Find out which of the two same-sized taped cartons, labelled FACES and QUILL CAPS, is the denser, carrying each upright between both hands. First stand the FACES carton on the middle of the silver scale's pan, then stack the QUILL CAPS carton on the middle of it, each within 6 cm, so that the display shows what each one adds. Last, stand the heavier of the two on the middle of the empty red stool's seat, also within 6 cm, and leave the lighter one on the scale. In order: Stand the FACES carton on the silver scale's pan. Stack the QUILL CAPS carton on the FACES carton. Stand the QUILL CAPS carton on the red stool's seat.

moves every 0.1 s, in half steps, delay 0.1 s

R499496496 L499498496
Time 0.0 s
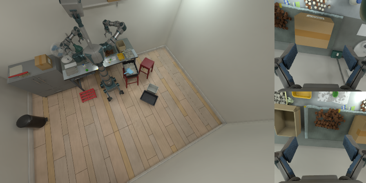C566 R392779638501600499416500447096e462712600 L292785600501600500416501446096e245758540

R504500491500502500500 L498484494503498497500e495488495
R509506485498506501500 L498464492509494494500e486470487
R516512475496510501500 L497436488515490488500e475444474
R522520465494514502500 L495412483520486482500e465422453
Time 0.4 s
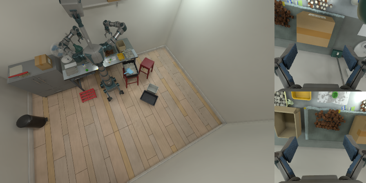C566 R394781635500600498413499450096e464715599 L292778599505600506418508443096e241752536

R525524460492516502500 L490398478522484480500e466430447
R524528459490518503500 L485396475522482480500e470454448
R521532461489520505500 L480400470519480478500
R517538462489522505500 L473404466517480477500
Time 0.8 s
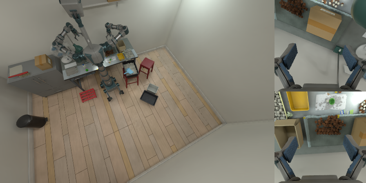C566 R399788627496600491408493463096e473726596 L289756594517596524429529435096e234740525

R513542462487524505500e521534486 L460414459514480476500
R506544461486526508500e514508482 L450424451510478477500
R497544466484528510500e507502488 L438440444508478475500
R489544472484528510500 L427460440506478474500
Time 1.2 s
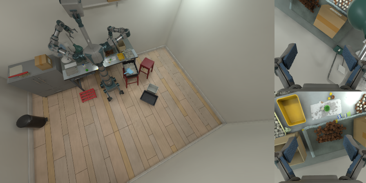C566 R401798620487598482403484482096e477730592 L279740584529589536447546429096e228739509

R478544481484526510500 L419480442504478474500
R472542489485526512500 L416496445501478473500
R467538494487526514500 L415510450501480473500
R462534497487524514500 L414522454502482475500
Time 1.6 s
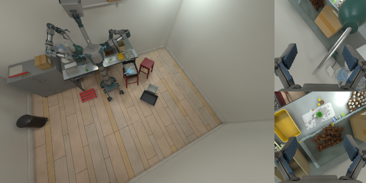C566 R395808618475593475403475504096e477735594 L261739573540581544470557423096e223746489

R455532501487524514500 L417534458502482475500
R450530507487524512500 L419546465501482473500
R445528510487524514500 L423556474500482475500
R440526516487524514500 L430566485498484478500
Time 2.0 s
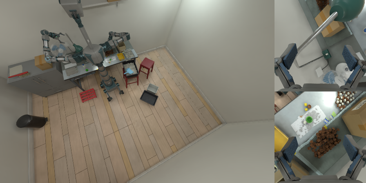C566 R384815619461587471409468525096e475753599 L243749565548571551492561421096e224753470

R437524518487524514500 L443576496496486478500
R433522521487526514500 L454586508497486480500
R431520522487524514500 L468590521496486485500
R432516524489524513500 L483590529493488489500
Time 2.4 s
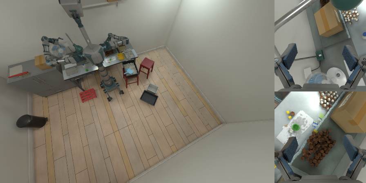C566 R370821623448580470418464544096e469775602 L232767567553565555510560420096e226759464

R434512523488524511500 L495590538492492492500
R436510525488522511500 L505588544494492491500
R438510524490520511500 L514584548494492493500
R440506524490520511500 L519582551493492496500
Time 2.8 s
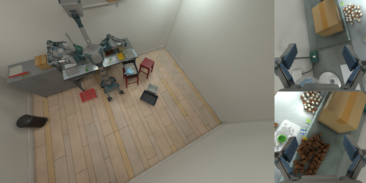C566 R355824629437573472430463560096e459788605 L232787576554564554519554418096e225766471

R440504524490520509500 L526580553493490496500
R442504523490520509500 L531576556493490498500
R442502523490520509500 L534572559493490498500e505530552
R441500526492520508500 L538570560494490500500
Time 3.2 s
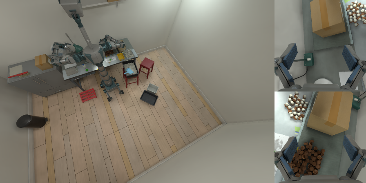C566 R341826634429566475442465573096e449797607 L238805589553565554526548416096e226773481

R441498526492518508500 L543568561494488500500
R442498525489518507500 L547564562496486499500
R450496523491518506500 L543554555496486501500
R459496519493516506500 L536542544496488501500
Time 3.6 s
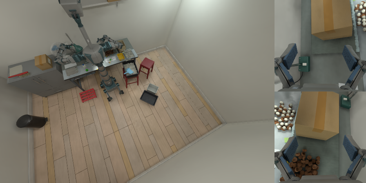C566 R328826639423561480453469583096e438802609 L246820602549567556534544417096e228780491

R470496512495512503500 L529528534498490501500
R477494508497508503500 L523518525
R487494505 L516508512501496502500
R496496501501502502500 L507500504
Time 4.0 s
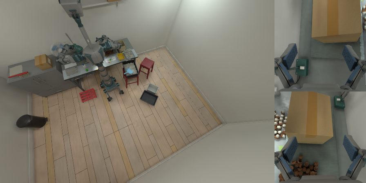C566 R322826641421559483459471586096e434804610 L251825608546568557538543418096e230783496

hold
hold
hold
hold
hold
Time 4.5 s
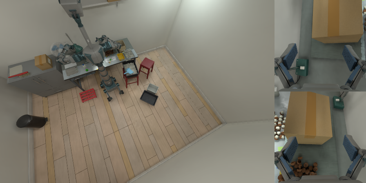C566 R322826641421558483460470587096e434804610 L251825608546568558538544418096e230783496

R503494497 L501494498
hold
L503494497
hold
hold
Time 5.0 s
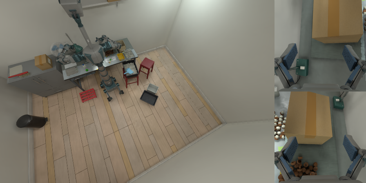C566 R323826641421558483460470587096e434804610 L252825608546568558538544418096e230783496

R499498498 L501498498
R501504498e495506503 L501504498e503514505
R501516498e497516505 L501516498e505534505
R501530498e498528507 L501530498e508554506
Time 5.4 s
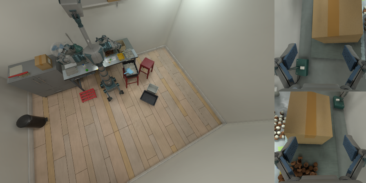C566 R323828641421558483460470587096e434805610 L251827608546568558538544418096e230786496

R499540498e498536507 L501540498e510564506
R501548498e497540505 L501550498e512568505
R501550498e497542503 L502552499e512566507
R501544498e497540503 L502544499e508560508
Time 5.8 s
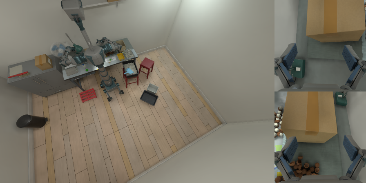C566 R322839641421558483460470587096e435813610 L252838608546568558538544418096e232800496

R501538498e497540505 L501538498e506554507
R501538498e497540505 L501538498e505552505
R501536498e497540505 L501536498e504550507
R502536499e497540505 L501536498e504552507
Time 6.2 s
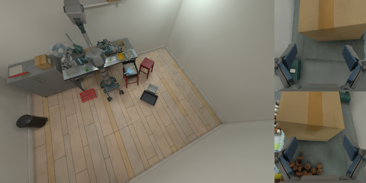C566 R322848641421558483460470587096e435822611 L251847608546568558538544418096e233811496

R502540499e495542505 L501542498e506556507
R501540498e495542505 L502542499e506554507
R501538498e495542505 L502538499e504552507
R501538498500500500500e495542505 L501536498e504554507
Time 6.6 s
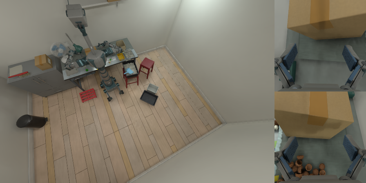C566 R323857641421559483460470587096e436831612 L252856608546568558538544419096e234823497

R499538498e495542505 L501538498e506556507
R499536498e498540507 L499538498500500500500e506556509
R502530499e498538509 L499530498e504554507
R502518499e498530509 L502518499e504546509
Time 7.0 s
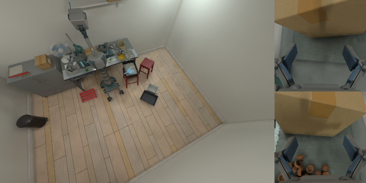C566 R323866641421559483460471587096e436839613 L251864608546568557538543418096e235835497

Le506528509
L501496498
hold
hold
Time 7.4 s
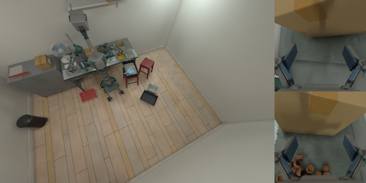C566 R323866641421558483460470587096e437841613 L251865608546568558538544418096e235838497

hold
R497500497500500500494 L504500501500500500494
R482498486 L525498508
R465498476 L550498516
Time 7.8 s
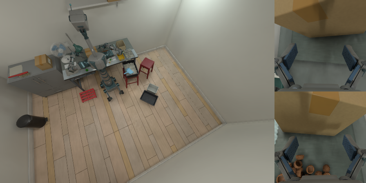C566 R321866640421558483460470587090e435841614 L254865609546568558538544418090e236839498

R460498473 L554500519
R463498478 L548500517
R475496484 L534498510
R482496488 L527496508
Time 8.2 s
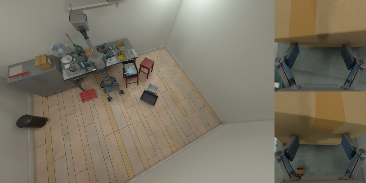C566 R314867637421559483460471587092e431843614 L261866612545568558538544419092e237840501

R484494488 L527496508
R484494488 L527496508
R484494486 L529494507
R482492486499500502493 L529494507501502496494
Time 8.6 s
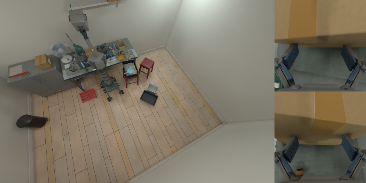C566 R314867636421560483459471587095e430843614 L262866613544569557538544418094e238840502

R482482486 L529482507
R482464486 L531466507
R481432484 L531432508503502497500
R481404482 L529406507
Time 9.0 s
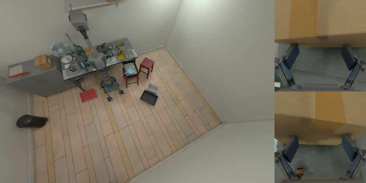C566 R314861637422560483459471586096e430841616 L262860613545569557538543418095e236838503

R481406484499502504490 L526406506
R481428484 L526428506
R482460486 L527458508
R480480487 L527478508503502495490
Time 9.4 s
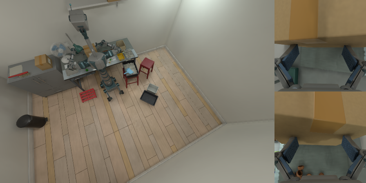C566 R314847636422560483459471586096e429836620 L262846613545569557538543418096e234833505

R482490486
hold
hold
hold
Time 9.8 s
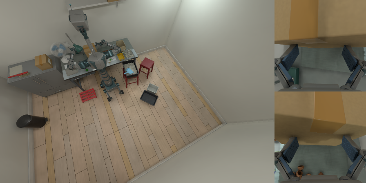C566 R314847636422560483459471586096e429836620 L262846613545569557538543418096e234833505

B501501504
R479492485499500504500 L529490507503500497495 B505505516
R477492483499500504504 L526492506 B511512532
B517518547
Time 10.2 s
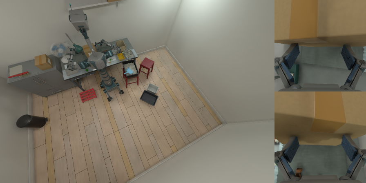C566 R306847635422559479455470584095e421836624 L255846609541570559542543420092e231833500

L514496505504502493500 B520522558
R469492477501500502490 L515494502 B521523563
B520522561
B518518553
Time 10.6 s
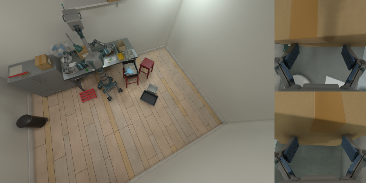C566 R270847624428560466440471575094e386836634 L224847589531569566556543429093e222833477

R491490482497502505493 B513512539
B507506521
hold
R497490488497500505504
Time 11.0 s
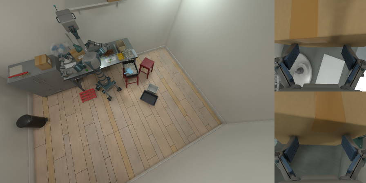C566 R256847618431560461435471570094e373836637 L214847579526569568561543433093e220833469

L533488523
hold
R484492477499502502490
hold
